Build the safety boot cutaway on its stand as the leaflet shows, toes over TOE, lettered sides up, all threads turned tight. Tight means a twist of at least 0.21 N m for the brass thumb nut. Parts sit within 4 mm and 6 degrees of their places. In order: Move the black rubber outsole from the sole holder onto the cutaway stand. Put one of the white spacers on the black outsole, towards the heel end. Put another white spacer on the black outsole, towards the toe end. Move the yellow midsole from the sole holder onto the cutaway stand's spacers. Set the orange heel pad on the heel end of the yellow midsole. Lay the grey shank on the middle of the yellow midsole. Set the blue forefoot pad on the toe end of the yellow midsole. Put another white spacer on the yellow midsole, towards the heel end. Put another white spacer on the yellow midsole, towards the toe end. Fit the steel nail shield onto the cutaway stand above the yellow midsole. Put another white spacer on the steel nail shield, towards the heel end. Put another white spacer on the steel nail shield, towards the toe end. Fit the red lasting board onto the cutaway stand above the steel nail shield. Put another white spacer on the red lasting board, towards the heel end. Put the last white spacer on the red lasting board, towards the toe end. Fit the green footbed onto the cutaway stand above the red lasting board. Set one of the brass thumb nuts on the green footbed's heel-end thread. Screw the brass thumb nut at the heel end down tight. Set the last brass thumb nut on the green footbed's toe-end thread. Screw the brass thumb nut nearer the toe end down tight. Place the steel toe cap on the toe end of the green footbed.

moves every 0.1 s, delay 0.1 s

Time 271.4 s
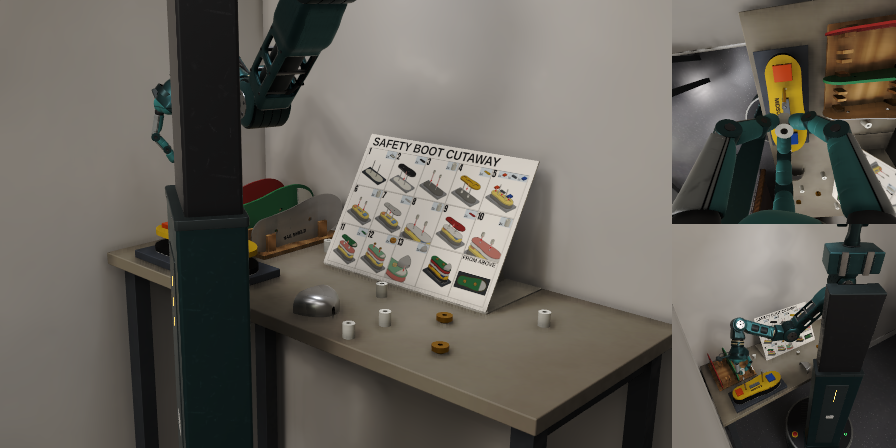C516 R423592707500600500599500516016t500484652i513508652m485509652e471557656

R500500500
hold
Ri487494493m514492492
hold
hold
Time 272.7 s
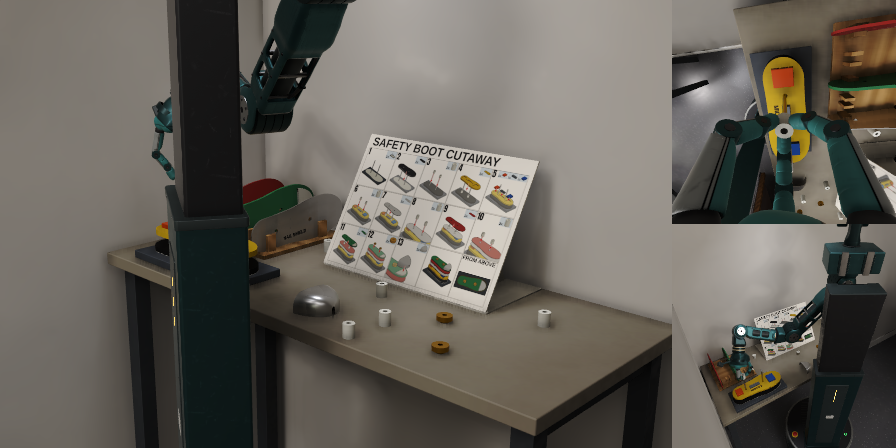C516 R423602708500600500599500516016t500484652i513508652m485509652e472559654

hold
R500509500t500509496i488494494m512493493
R500519500499500500500t500507497i490496496m510494495
R501526499t500506497i491496496m509495495
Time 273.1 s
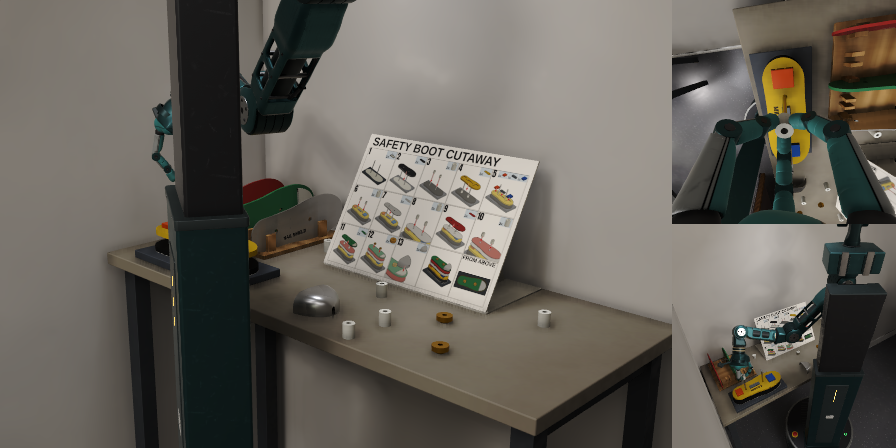C516 R423603708500600500599500516016t500485652i513508652m485509652e472560654

R500527500i492497496m508495496
R500529500t500505498i493497497m507496497
R500529500i493498497
R500528499t500504498i494498497
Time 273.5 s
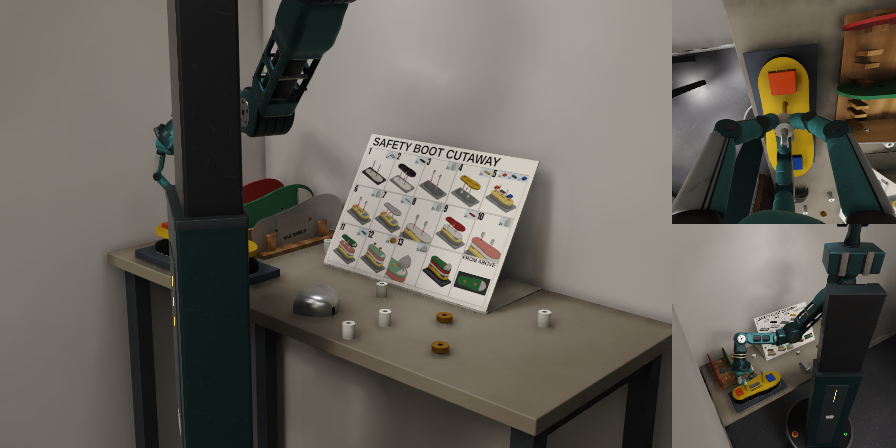C516 R423615708500600499599500516016t500484652i514508652m485509652e473560653

R500525499i494498498m506496497
R500519500i494498498
R500513500i494498498
R500506500i494498497
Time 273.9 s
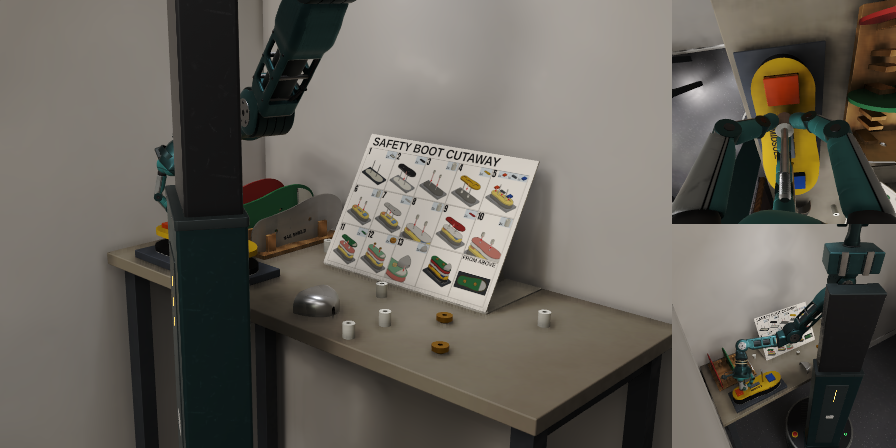C516 R423625708500600499599500516017t500484652i514508653m485509652e473560653

R500502499i494498497
Ri494498497
Ri494498498
R500500500500500499500t500503499i496499498m504498498
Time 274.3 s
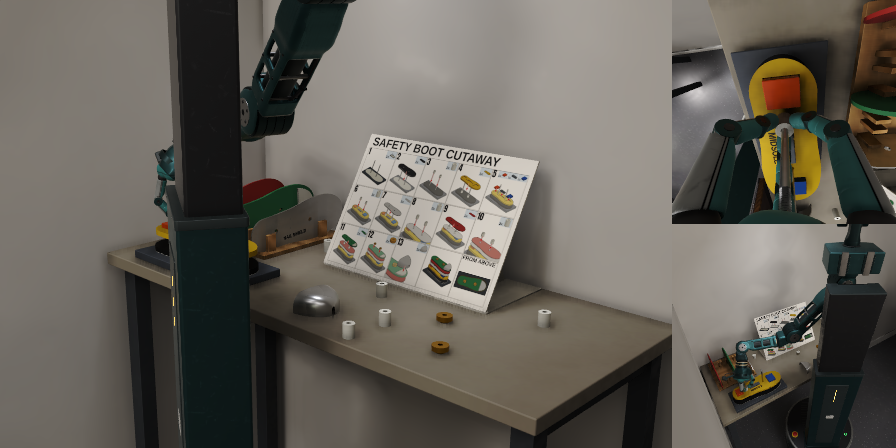C516 R423627708500600500599500516017t500484652i514508652m485509652e473560653

Rt500501500i498500500m502499500
R500500500500500500500t500499500i501500500m499500500
Rt500499500i501501500m499501500
Rt500498500i502501500m498501500
Rt500497500i502501500m498501500
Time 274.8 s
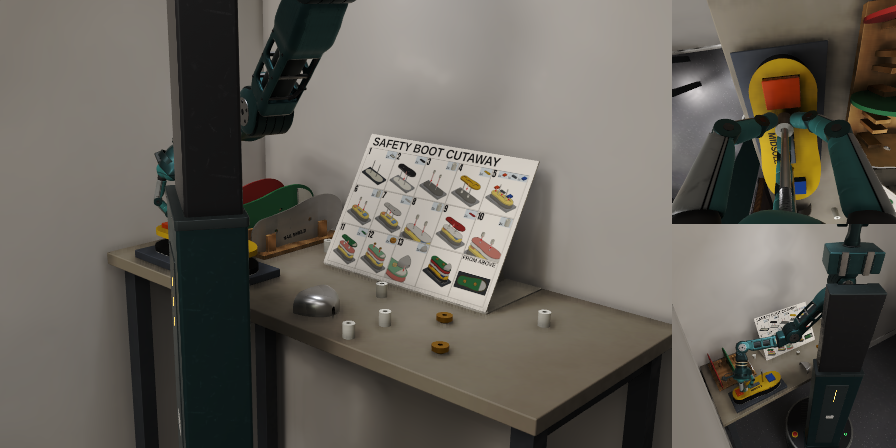C516 R423627708500600500599500516020t500482652i515509653m483510652e472560654

Rt500494500i506503500m495503500
Rt500492500i507504500m494503500
hold
Ri504502500
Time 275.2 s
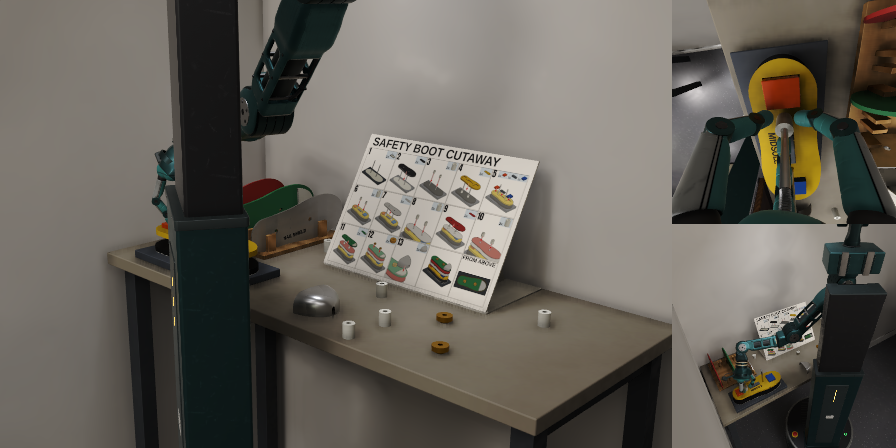C516 R423627708500600500599500516033t500475653i521512653m478513652e472560654

hold
hold
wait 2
R500497500
R500488500
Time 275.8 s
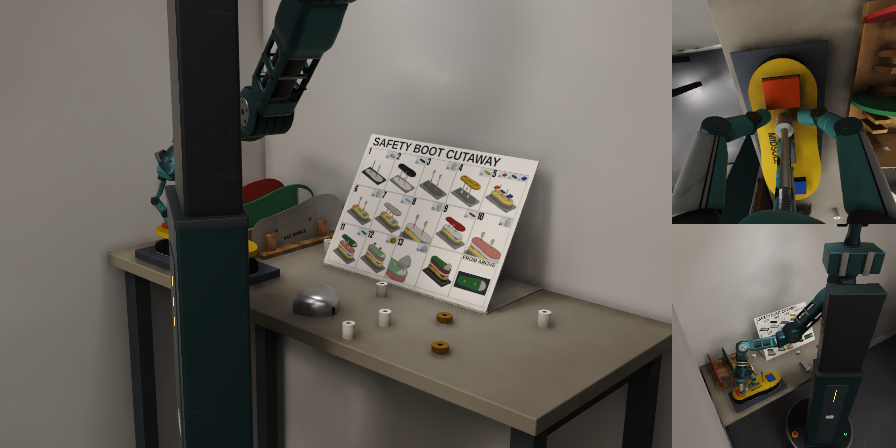C516 R423627708500600500599500516038t500473653i524514653m477514653e472560654

R500477500
R500464500
R500455500
R502452500500501502500
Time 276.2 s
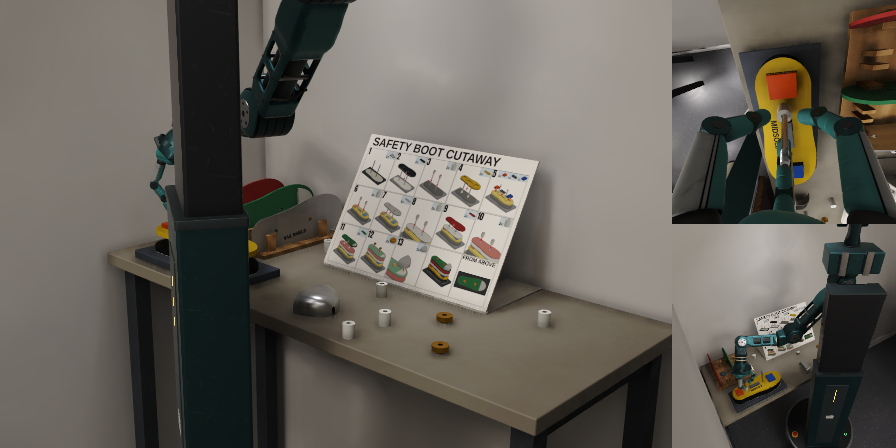C516 R423616708500600500599500516038t500473653i524514653m477514653e473561653

R506456499501502504500
R515467497501503506500
R524479495501504507500
R538492490501506508500
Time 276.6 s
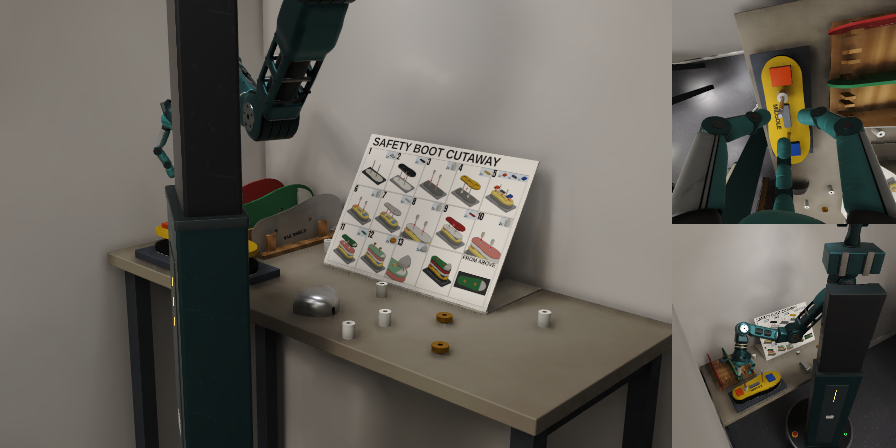C516 R425601707495600501599505513038t500473653i524514653m477514653e475562652

R549502486501508508500
R557511482500510506500
R559517480498510504500
R558520478498511502500
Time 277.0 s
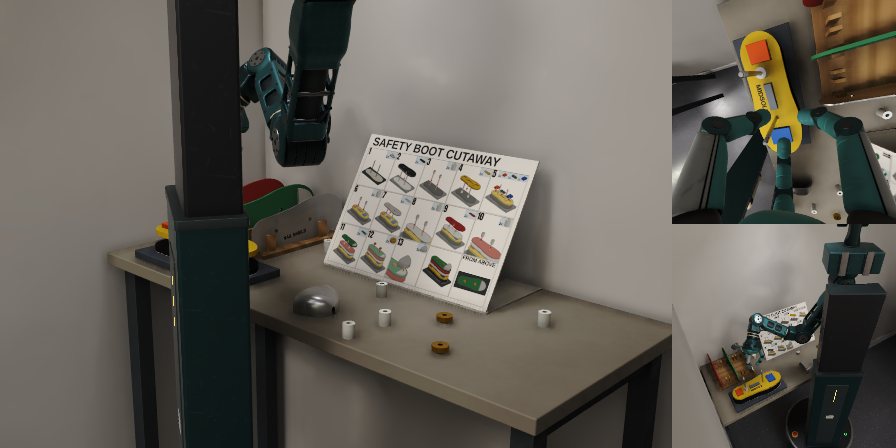C516 R447601701484599504599516501038t500473653i524514653m477514653e488572643

R556521476498512501500
R555521474498512500500
R554521472497513499500
R554521470497514498500
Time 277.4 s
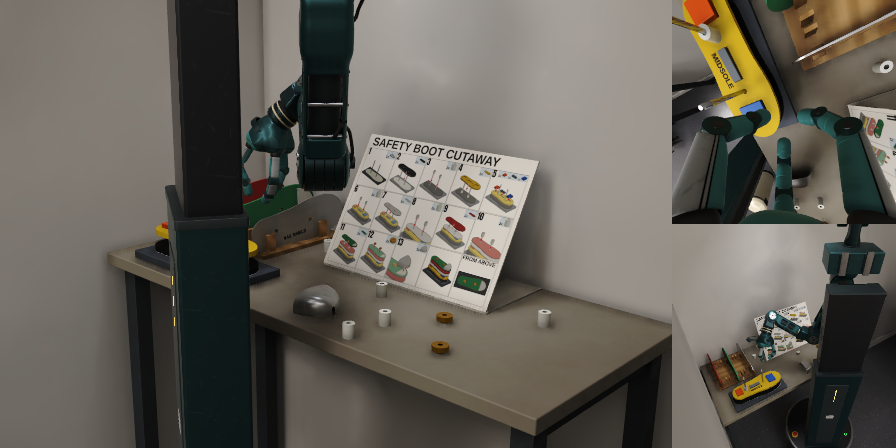C516 R467608693482598504597519486038t500473653i524514653m477514653e499580627

R553521469497515498500
R552520467496516497500
R551519465496517496500
R550518464496518495500
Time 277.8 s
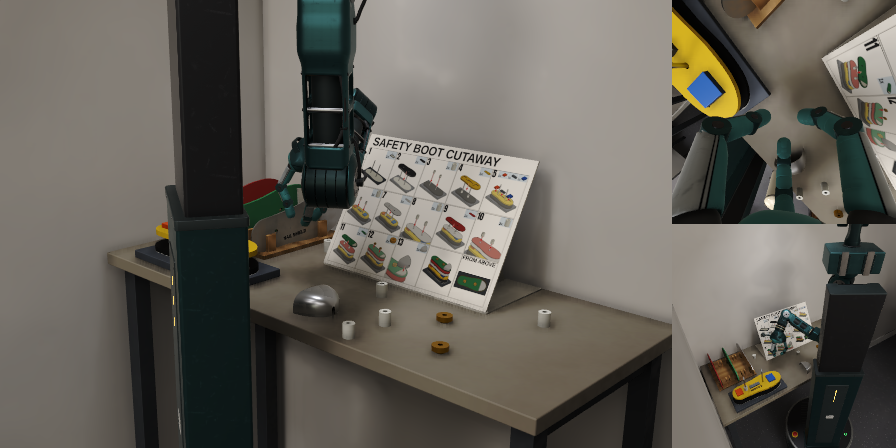C516 R491617678485599503591515462038t500473653i524514653m477514653e503583610

R550518463496519495500
R550518462496520494500
R549518463496521494500
R546518467497520493500
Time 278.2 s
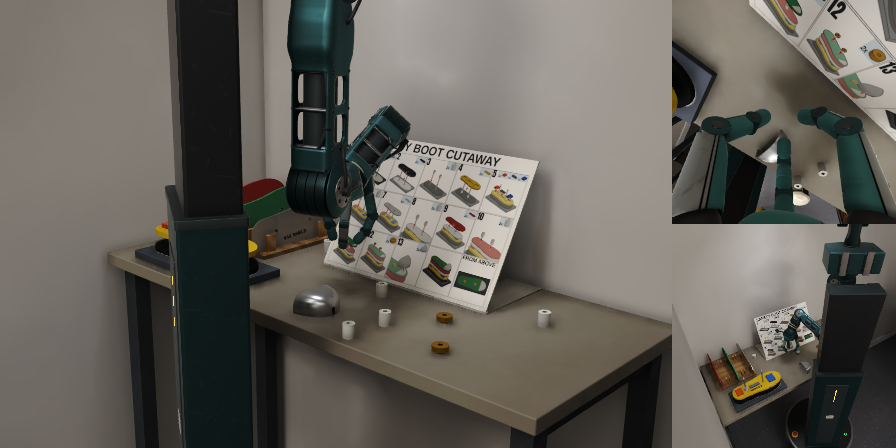C516 R509624665491600502581509441038t500473653i524514653m477514653e498583597

R540519473497517493500
R528519482498511494500
R517517491499506496500
R508511497
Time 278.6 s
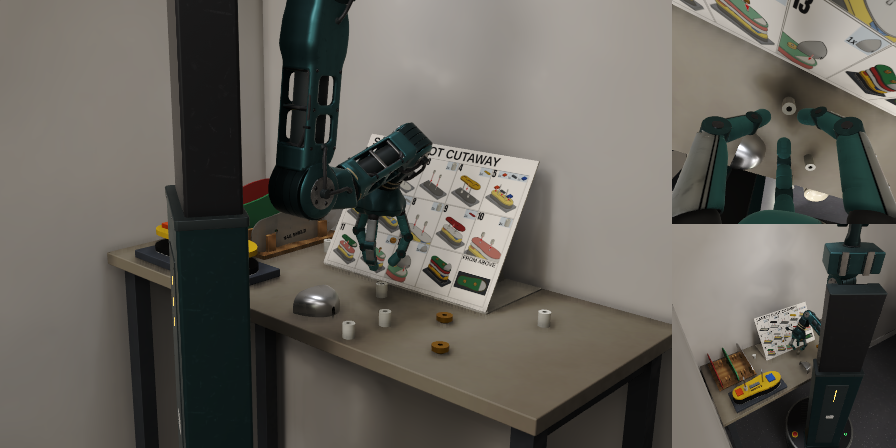C516 R526632653499600500564501423038t500473653i524514653m477514653e492582593

R504505499499501499500
R501502500
hold
hold
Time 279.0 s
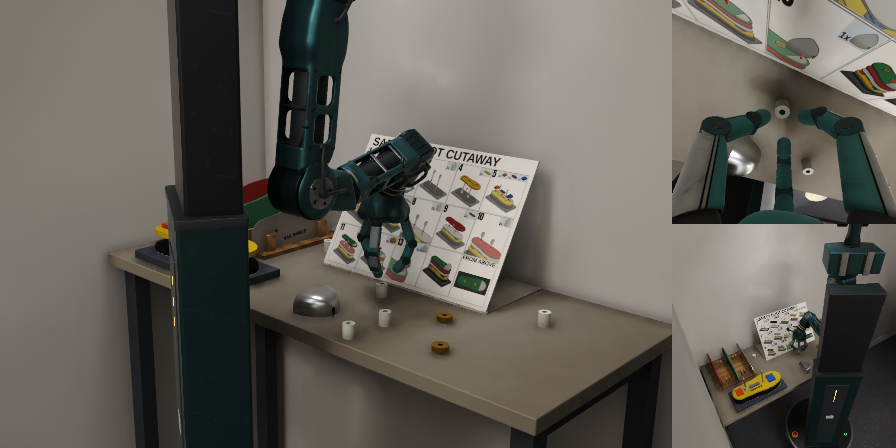C516 R527634652500600499563499422038t500473653i524514653m477514653e492582593

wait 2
R500505502501500500500
R499511503
R499516503
R499517501
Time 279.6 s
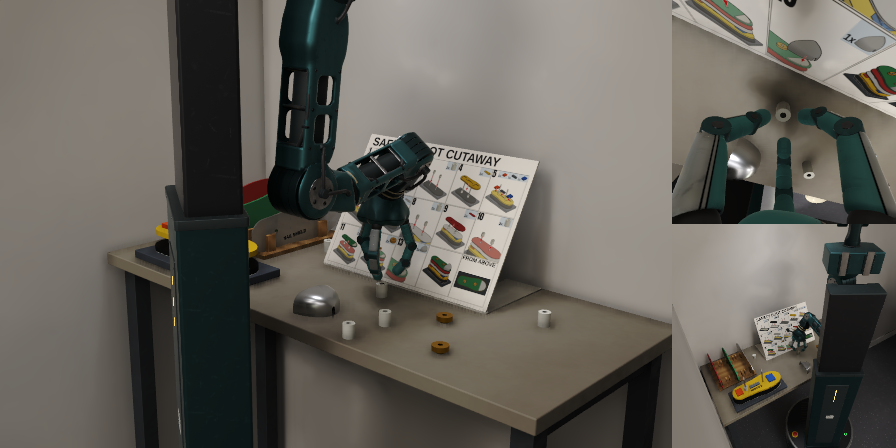C516 R527636653500600500563500422038t500473653i524514653m477514653e492582593

R500516501
R500513500
R500508500
hold
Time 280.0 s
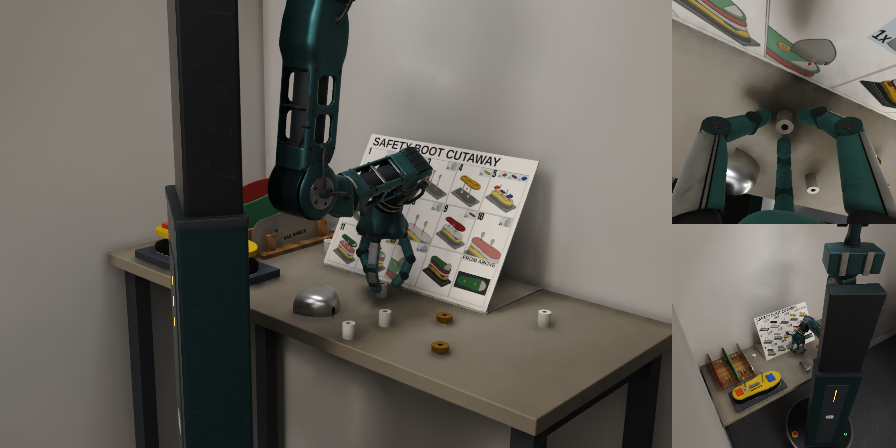C516 R527643653500600500563500422038t500473653i524514653m477514653e492582593

hold
hold
Rt500505500i495497500m505497500
hold
Rt500505500i495497500
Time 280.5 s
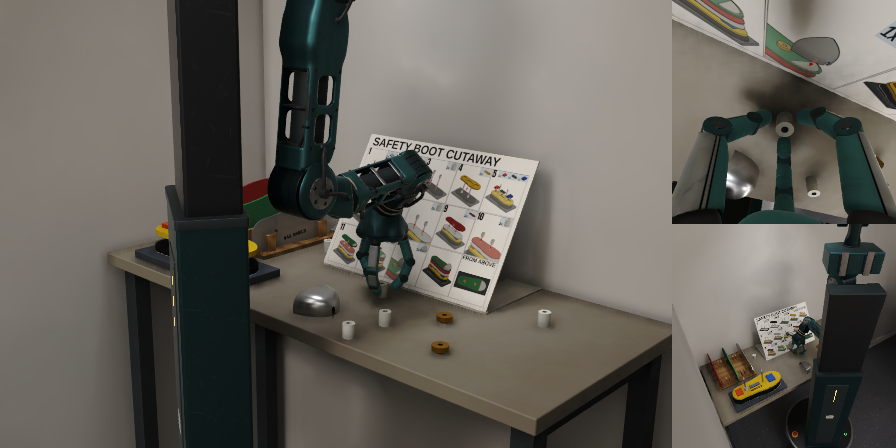C516 R527644653500600500563500422036t500474653i523513653m477513653e492582593

Rt500505500i495497500m505497500
Rt500505500i495497500m505497500
Rt500505500i495497500m505497500
Rt500505500i495497500m505497500
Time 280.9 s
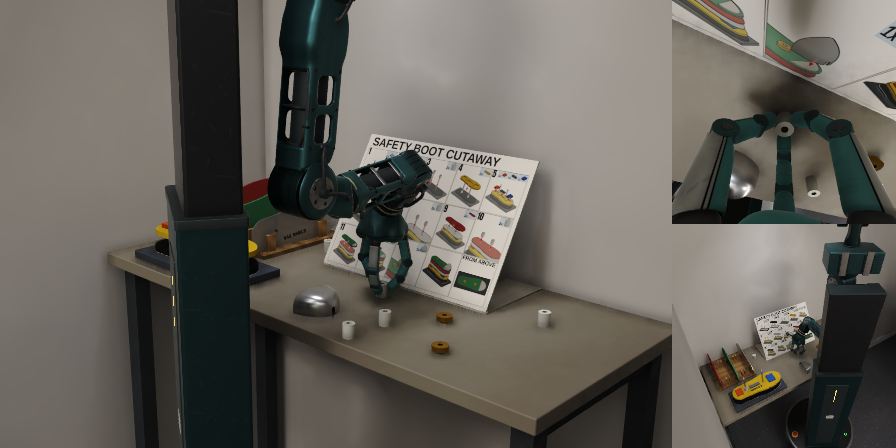C516 R527644653500600500563500422022t500481653i517510653m484510653e492582593

Rt500501500i497498499m502499499
Rt500505498i492496496m507496496
Rt500509495i487493492m512493492
Rt500511494i485492491m515492491
Rm514492492
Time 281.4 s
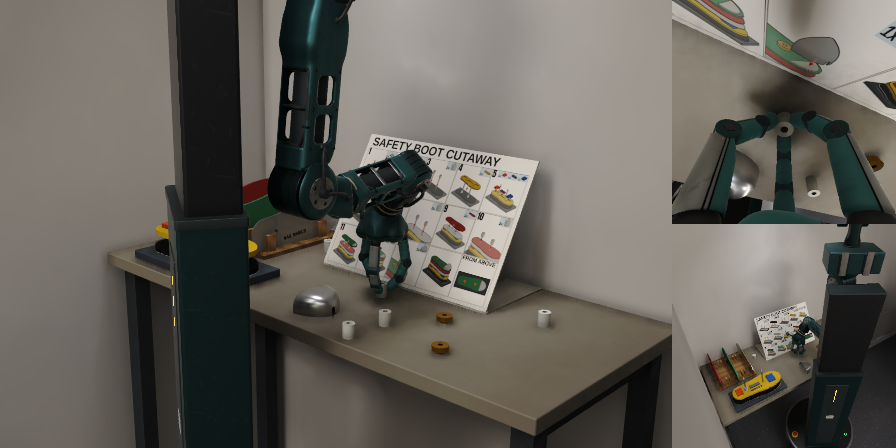C516 R527644653500600500563500422016t500483653i514508653m486508652e492582593

R500494500
R500484500
R499475501
R496471502500499500500
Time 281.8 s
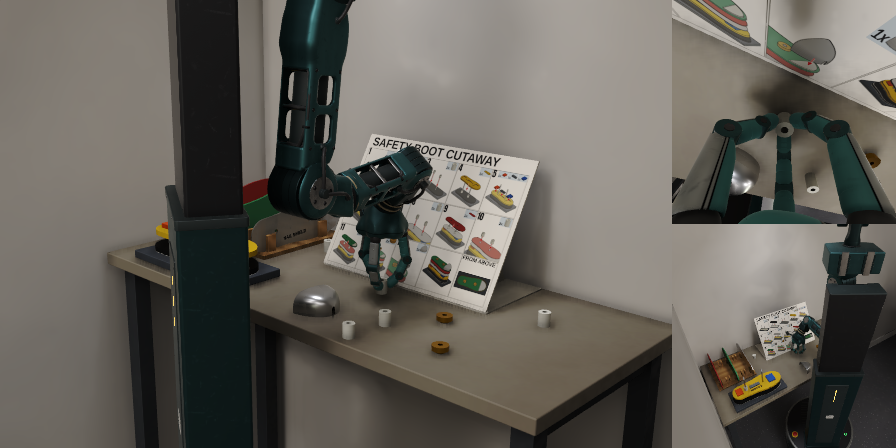C516 R527642653500600500563500422016t500484652i514508653m486508652e492582593

R486470507500497501500
R473471514499493502500
R460474520498489502500
R451477524498487503500
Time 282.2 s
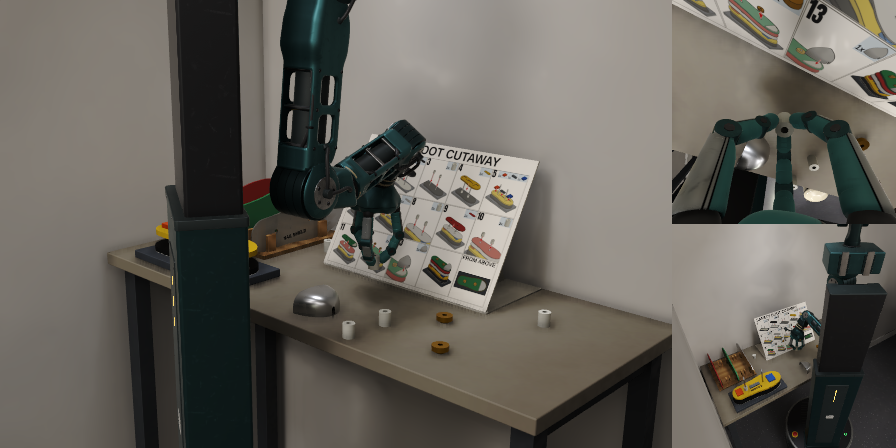C516 R521629656499600500566500425016t500484652i514508653m486508652e493582592

R445478526498487503500
R444478527498487502500
R444478527498487501500
R444476526499488501500
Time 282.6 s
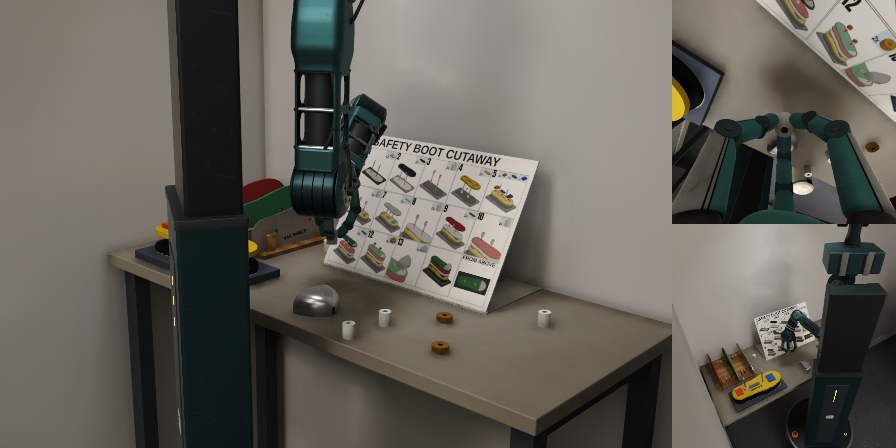C516 R503621665497600497578500437016t500484652i514508653m486508652e500583597

R444474525500489501500
R445472524500491500500
R446470524501492500500
R446468522502493500500
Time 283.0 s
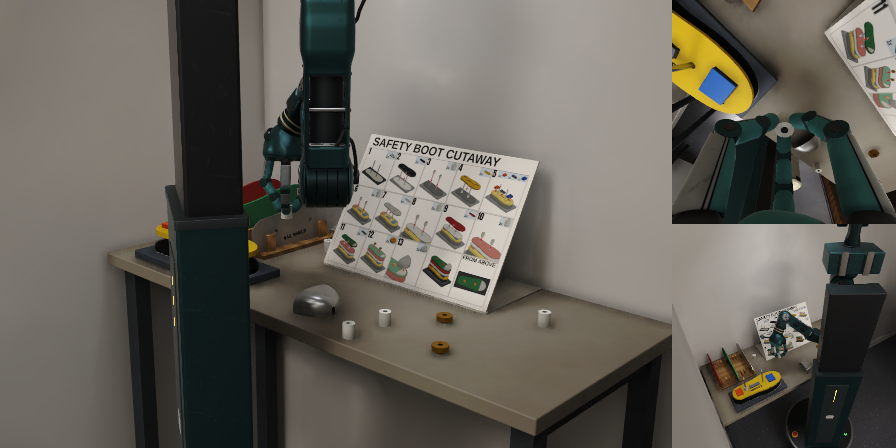C516 R478609676499600495588499452016t500484652i514508653m486508652e500583613

R447468520502494500500
R448468518502495500500
R452472516503495500500
R459479513503496500500
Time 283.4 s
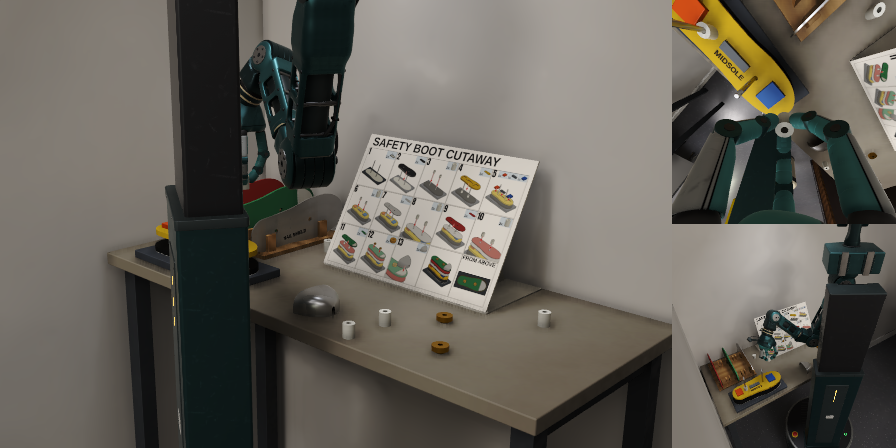C516 R456596685500600497592499460016t500484652i514508653m486508652e491578630

R471490509
R483500505501499501500
R492505502501499501500
R497504501
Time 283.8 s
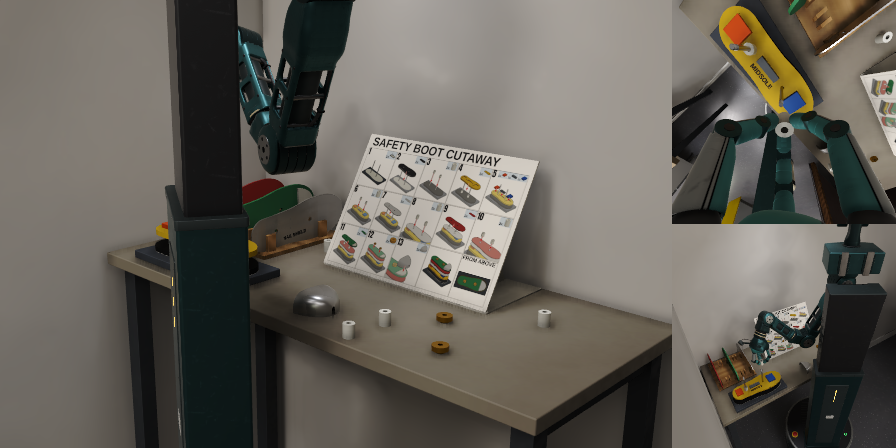C516 R443591689501600500593499463016t500484652i514508653m486508652e483574637

R499502500
hold
hold
hold
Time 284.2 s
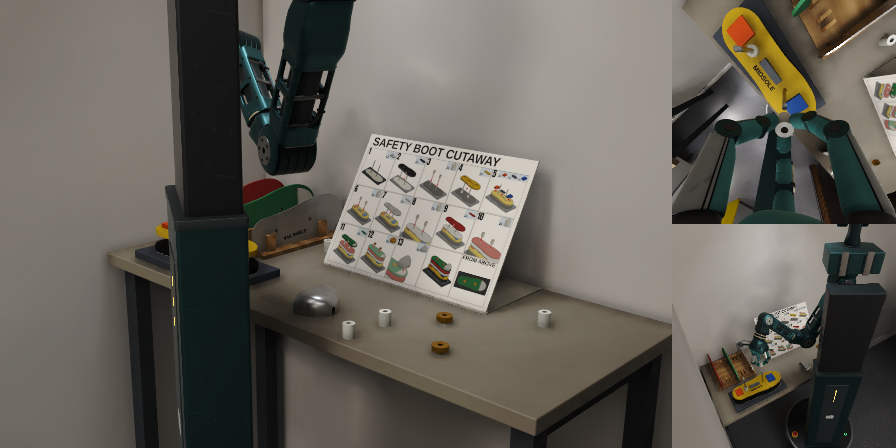C516 R442592689500600500593500464016t500484652i514508653m486508652e483574636

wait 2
R501508501
R500516501
R500520501
R500518500
